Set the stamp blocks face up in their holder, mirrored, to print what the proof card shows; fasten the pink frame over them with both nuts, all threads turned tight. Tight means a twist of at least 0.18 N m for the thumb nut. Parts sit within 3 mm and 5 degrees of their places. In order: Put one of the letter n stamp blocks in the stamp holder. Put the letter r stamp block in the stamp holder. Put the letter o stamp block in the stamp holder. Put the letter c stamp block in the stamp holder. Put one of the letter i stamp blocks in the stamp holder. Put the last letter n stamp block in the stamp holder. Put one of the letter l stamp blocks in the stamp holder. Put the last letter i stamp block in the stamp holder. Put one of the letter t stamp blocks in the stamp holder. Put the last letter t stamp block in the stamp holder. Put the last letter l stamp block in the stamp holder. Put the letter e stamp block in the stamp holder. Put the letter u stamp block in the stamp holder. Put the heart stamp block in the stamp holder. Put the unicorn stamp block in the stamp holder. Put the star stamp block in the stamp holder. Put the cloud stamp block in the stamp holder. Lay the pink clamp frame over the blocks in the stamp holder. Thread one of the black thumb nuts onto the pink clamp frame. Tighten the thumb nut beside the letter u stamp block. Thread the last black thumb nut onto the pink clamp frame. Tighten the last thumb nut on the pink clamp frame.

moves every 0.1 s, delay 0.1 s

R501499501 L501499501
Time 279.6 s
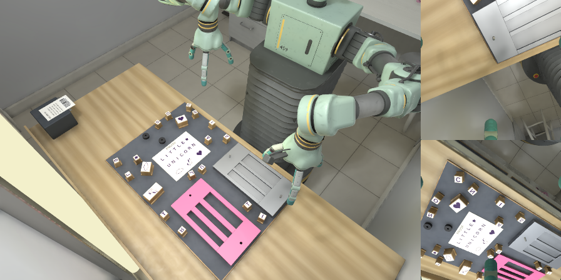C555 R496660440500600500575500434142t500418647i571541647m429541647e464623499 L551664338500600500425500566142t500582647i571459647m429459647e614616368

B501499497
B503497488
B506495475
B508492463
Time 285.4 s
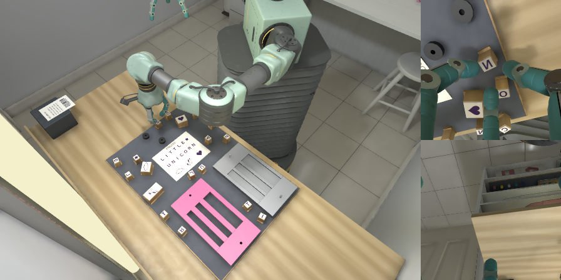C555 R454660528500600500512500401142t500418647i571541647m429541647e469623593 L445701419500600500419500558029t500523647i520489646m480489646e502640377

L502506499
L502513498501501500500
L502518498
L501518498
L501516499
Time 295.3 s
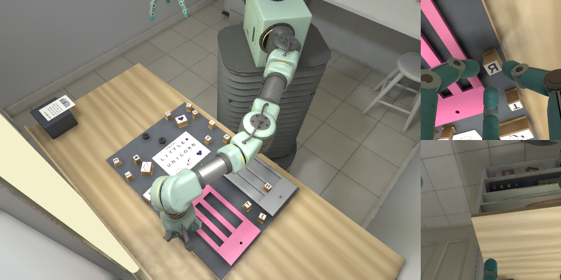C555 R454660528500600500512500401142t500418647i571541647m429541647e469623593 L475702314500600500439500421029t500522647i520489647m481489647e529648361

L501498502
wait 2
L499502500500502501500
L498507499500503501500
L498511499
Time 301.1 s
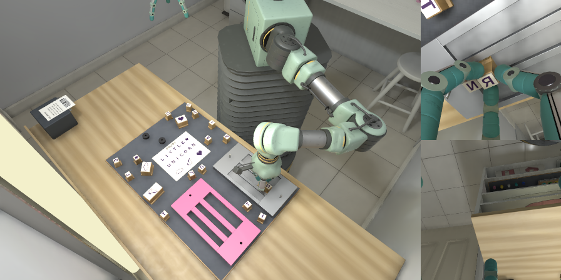C555 R454660528500600500512500401142t500418647i571541647m429541647e469623593 L539705352504600499428503569015t500513646i515492647m485492647e605657367

hold
hold
L501499501t500499499
hold
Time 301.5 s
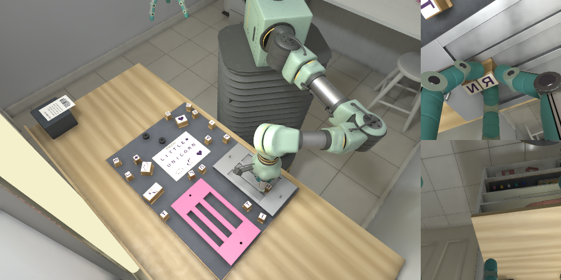C555 R454660528500600500512500401142t500418647i571541647m429541647e469623593 L539705352504600499428503569015t500513646i515492647m485492647e605657367

hold
Lt500499500i495501499m505501499
Lt500500501i500500501m501500500
L501498501t500501500i501499500m499499500
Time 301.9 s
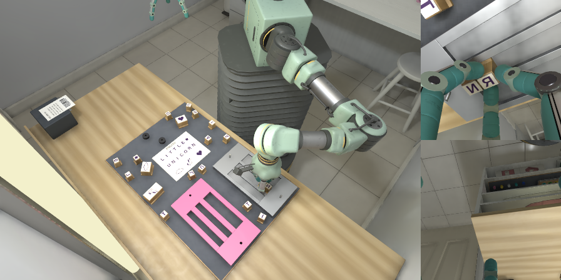C555 R454660528500600500512500401142t500418647i571541647m429541647e469623593 L539705352504600499428503569016t500514646i516492648m485492648e605657367

Lt500503499i502498499m498499499e498503499
L501497501t500504499i503498499m497498499
L500495501t500507500i505497499m495497499
L499485502t500506501i503498500m497498500
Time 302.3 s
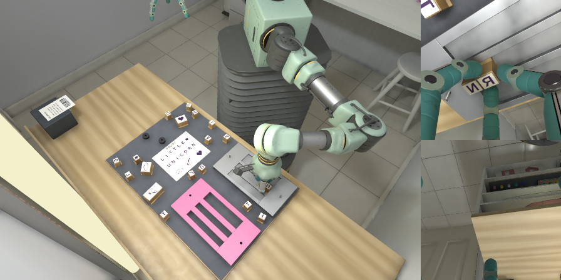C555 R454660528500600500512500401142t500418647i571541647m429541647e469624593 L539705352504600499428503569024t500518645i519490647m482490647e605658367

L496477505i501499500
L485474516
L470477530500501500500e468495485
L456484543500503500500e454499480
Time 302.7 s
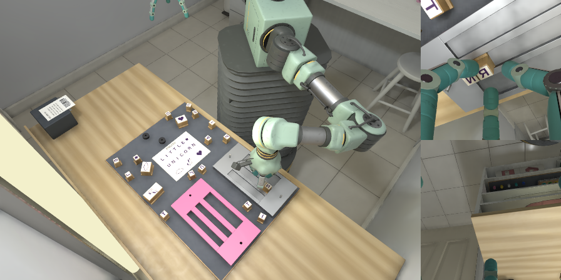C555 R454660528500600500512500401142t500418647i571541647m429541647e469623593 L535698356504600499428503570029t500522646i520489647m480489647e601655364

L447490551500504501500
L442495557501504501500
L439497560501504501500
L437497562501504501500
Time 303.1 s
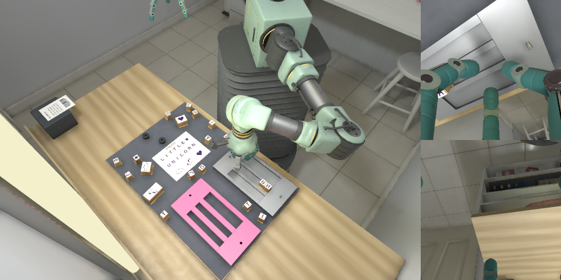C555 R454660528500600500512500401142t500418647i571541647m429541647e469624593 L516696373503600499431503573029t500522646i520489647m480489647e580654357

L436498562501504501500
L436498562501504501500e410479500
L437499562501504501500
L439499560501503502500
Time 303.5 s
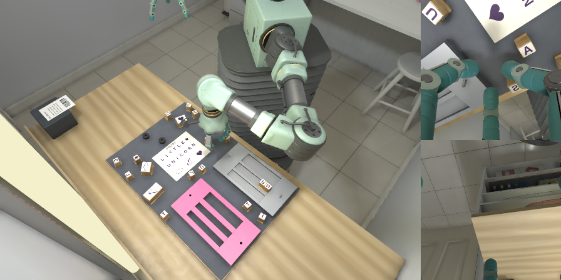C555 R454660528500600500512500401142t500418647i571541647m429541647e469623593 L494696392503600500435502576029t500522646i520489647m480489647e551647356

L442500558501503502500
L445500555501503502500
L448501552500503502500
L451502548500503502500
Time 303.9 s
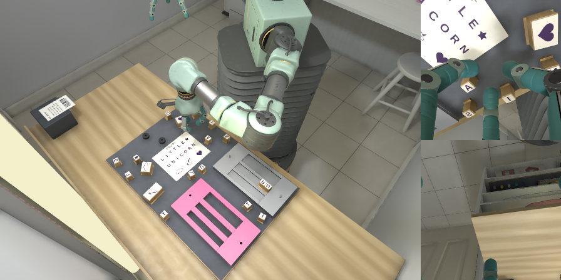C555 R454660528500600500512500401142t500418647i571541647m429541647e469623593 L475696410502600500438501578029t500522646i520489647m480489647e525644362

L455504544500503501500
L459505540501503501500
L464507536
L471510529501502501500
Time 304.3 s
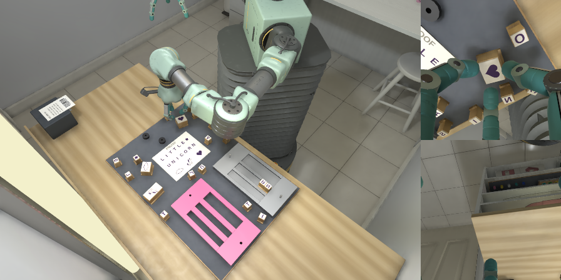C555 R454660528500600500512500401142t500418647i571541647m429541647e469623593 L460699424501600500440501580029t500522646i520489647m480489647e507644372

L479511522
L488509513500501501500
hold
hold
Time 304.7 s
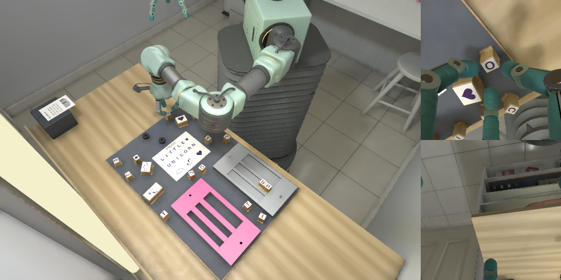C555 R454660528500600500512500401142t500418647i571541647m429541647e469623593 L454702429501600500441500581029t500522646i520489647m480489647e501646377

hold
hold
L501504499
L501509499
L501513499
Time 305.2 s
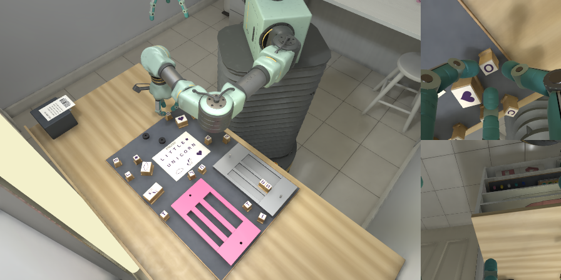C555 R454660528500600500512500401142t500418647i571541647m429541647e469623593 L454703429500600500441500581029t500522646i520489647m480489647e501647377

L501513499
L501512500
L501511500t500496501i496502500m504502500
Li495503500m505503500
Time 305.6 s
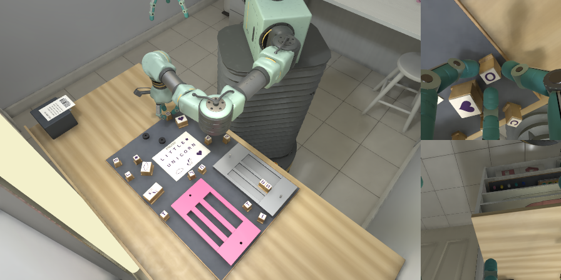C555 R454660528500600500512500401142t500418647i571541647m429541647e469623593 L454708429500600500441500581028t500521647i519489647m481489647e501650376

Lt500495500i495503500m505503500
Lt500494500i495503500m505503500
Lt500494499i499500499m501500499
Lt500498500i498501499m503501499
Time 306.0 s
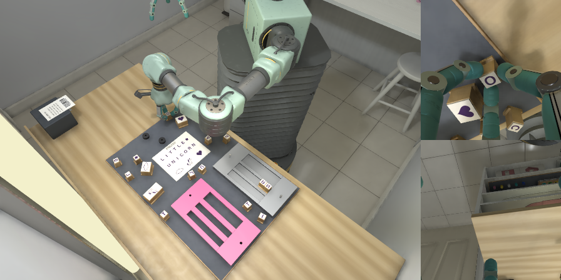C555 R454660528500600500512500401142t500418647i571541647m429541647e469623593 L454709429500600500441500581018t500515647i516491648m484491648e501650376

Lt500497498i493504497m507504497
Li491504496m509505496
Lt500497498
L501496501i492502497m508502497
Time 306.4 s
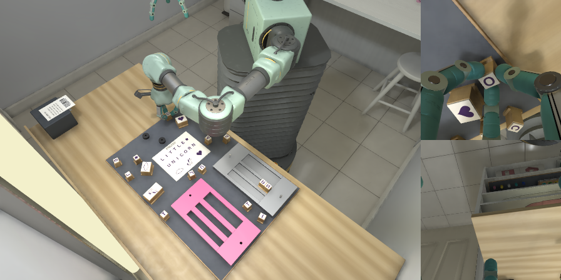C555 R454660528500600500512500401142t500418647i571541647m429541647e469623593 L454709429500600500441500581016t500514646i515493647m485493647e502650376

L501492500i493502497
L502482499
L505474497
L515469488
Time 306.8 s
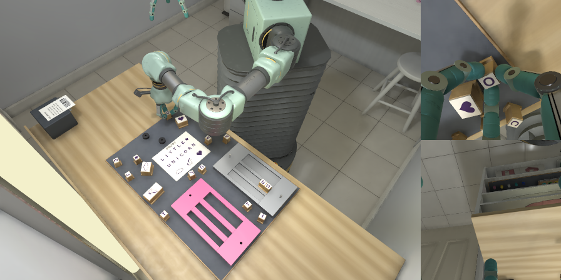C555 R454660528500600500512500401142t500418647i571541647m429541647e469623593 L455705428500600500441500581016t500514646i515492647m485492647e502648376

L527470477500499500500
L539475466499498500500
L547482458499497500500
L552488453499496499500
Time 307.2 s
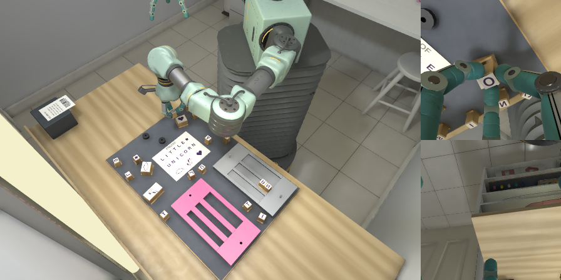C555 R454660528500600500512500401142t500418647i571541647m429541647e469623593 L465696419500600500440500580016t500514646i515492647m485492647e513643368

L555492450500496499500
L558495448500496499500
L560497446499496499500
L562499445499496499500
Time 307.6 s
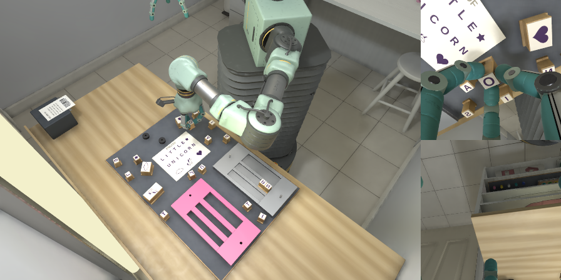C555 R454660528500600500512500401142t500418647i571541647m429541647e469623593 L483695402500600500436500577016t500514646i515492647m485492647e537645358

L561499445499496499500
L560499447499496499500
L557499449499497499500t500498499i492501497
L554500452499497499500
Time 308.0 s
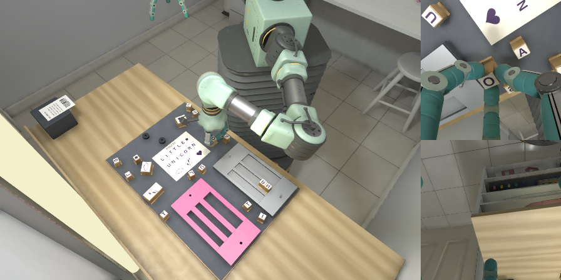C555 R454660528500600500512500401142t500418647i571541647m429541647e469623593 L503695384501600499433501574016t500514646i515492647m485492647e565650355

L551501455499497499500
L548503458499497499500m509502496e555516511
L545504461499497499500
L541505465
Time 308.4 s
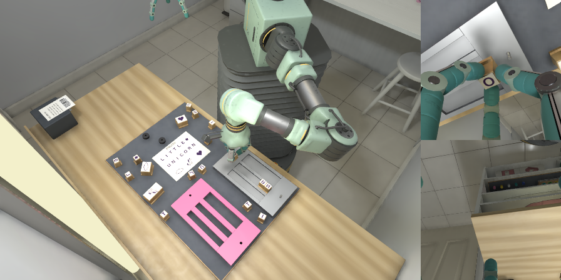C555 R454660528500600500512500401142t500418647i571541647m429541647e469623593 L519696370502600499430502572016t500514646i515492647m485492647e585655359

L537506468499497499500
L533508472
L528510476499498500500
L521513482
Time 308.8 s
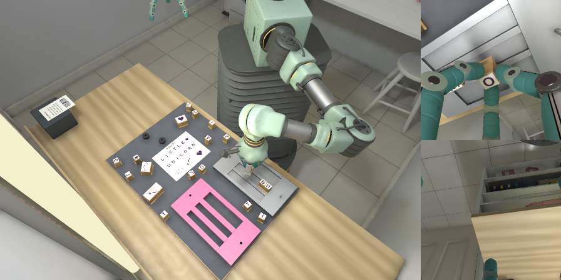C555 R454660528500600500512500401142t500418647i571541647m429541647e469623593 L531699360502600499429503570016t500514646i515492647m485492647e598657363

L514513488m509501496
L508510494
hold
hold
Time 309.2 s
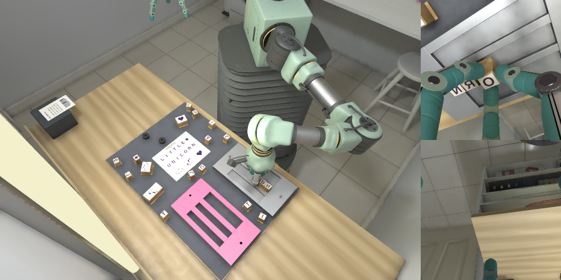C555 R454660528500600500512500401142t500418647i571541647m429541647e469623593 L534703357502600498428503570016t500514646i515492647m485492647e602658365

hold
Lm508502497
hold
L501498500500499500500
L503499498501498500500t500499500
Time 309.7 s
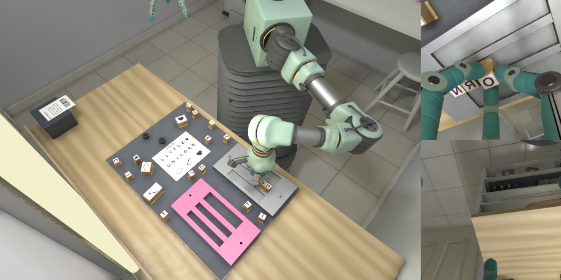C555 R454660528500600500512500401142t500418647i571541647m429541647e469623593 L534703357502600498428503570016t500514646i515492647m485492647e602658365

hold
L503500498501498500500
L502501500e497503499
L501503501e497504499
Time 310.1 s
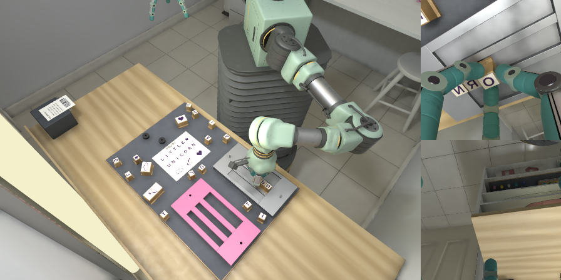C555 R454660528500600500512500401142t500418647i571541647m429541647e469623593 L535703356502600499427502568016t500514646i515492647m485492647e602658365

L501504501e499506500
L501504500
L502503500
hold
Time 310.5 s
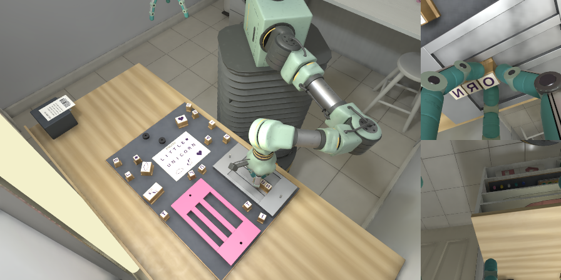C555 R454660528500600500512500401142t500418647i571541647m429541647e469623593 L535705356502600500427502568016t500514646i515492647m485492647e602660366

hold
L501499501
hold
hold
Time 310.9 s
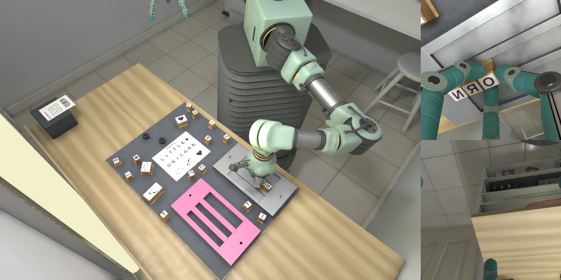C555 R454660528500600500512500401142t500418647i571541647m429541647e469623593 L535705355502600499427502568016t500514646i515492647m485492647e602660366

Li496501499m504501499
Lt500501500i499500500m501500500
Lt500502500i501499500m499499500
L501498501t500503500i502499500m498499500
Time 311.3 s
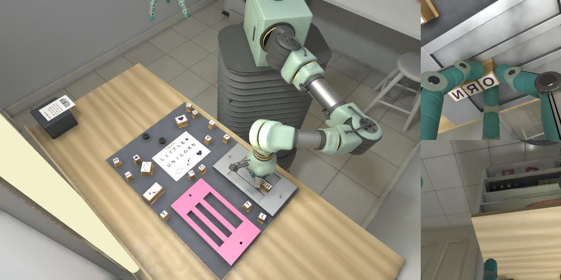C555 R454660528500600500512500401142t500418647i571541647m429541647e469623593 L535705356502600499427502568018t500515646i516492647m484491647e603660366

L501497501t500504500i503498499m497498499
L501495501t500506500i505497499m495497499
L500487501t500505500i503498500m497498500
L498478504500499500500m499499500
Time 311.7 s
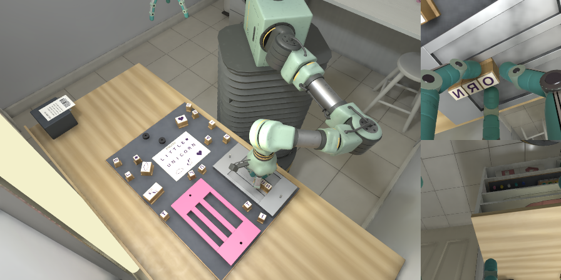C555 R454660528500600500512500401142t500418647i571541647m429541647e469623593 L535704355502600499427502568028t500521646i520489646m480489646e602659366

L490474516500497500500
L480476531500495500500
L470483546500494500500e463499484
L463489555500492500500e453501482
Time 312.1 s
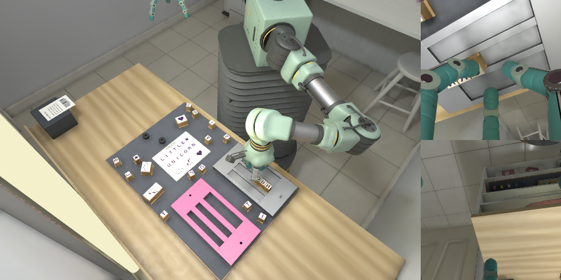C555 R454660528500600500512500401142t500418647i571541647m429541647e469623593 L530697363502600499424502565029t500522646i520489647m480489647e596657363

L458494562500491500500e442499481
L456496565500490501500
L455498568500490501500
L455498569500490501500
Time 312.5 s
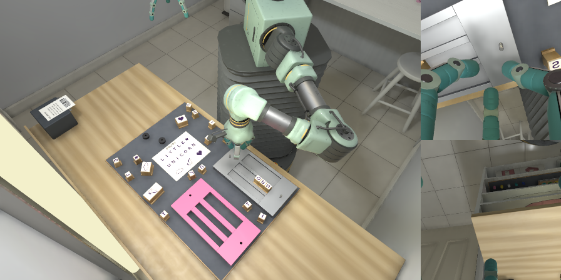C555 R454660528500600500512500401142t500418647i571541647m429541647e469623593 L515696383502600499417502556029t500522646i520489647m480489647e576654356

L454498569501489501500
L454499569501489501500
L456500567501490501500
L457500565501490501500
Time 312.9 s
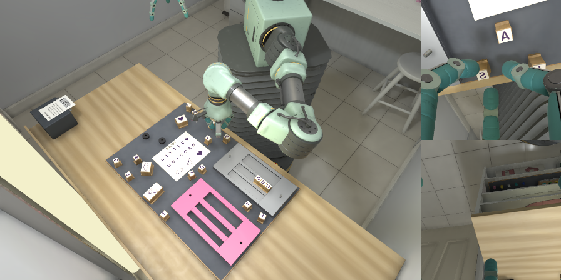C555 R454660528500600500512500401142t500418647i571541647m429541647e469623593 L500696405502600499411502546029t500522646i520489647m480489647e548644356

L460501561501491501500e419483523
L462501558502491501500e425486529
L465503554501492501500e433492529
L467504550501492501500e440497530
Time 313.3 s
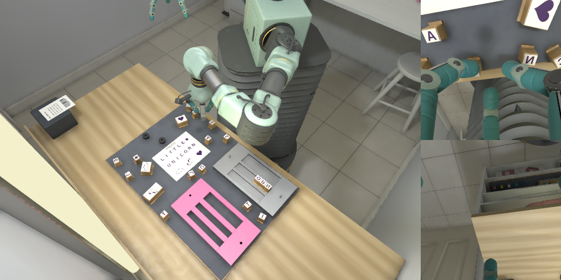C555 R454660528500600500512500401142t500418647i571541647m429541647e469623593 L486697424501600499407501537029t500522646i520489647m480489647e522639364

L471506545501493501500
L474507539501494501500
L480510531500496501500
L485511523500497501500
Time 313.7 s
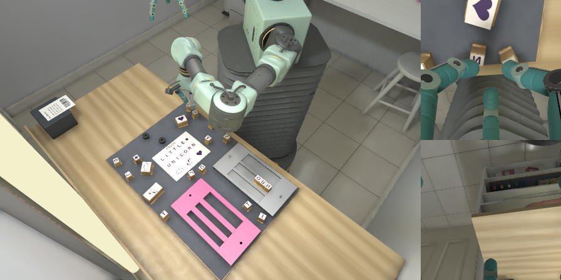C555 R454660528500600500512500401142t500418647i571541647m429541647e469623593 L477699437501600500405501531029t500522646i520489647m480489647e506640373

L492509513
L497505506
hold
hold
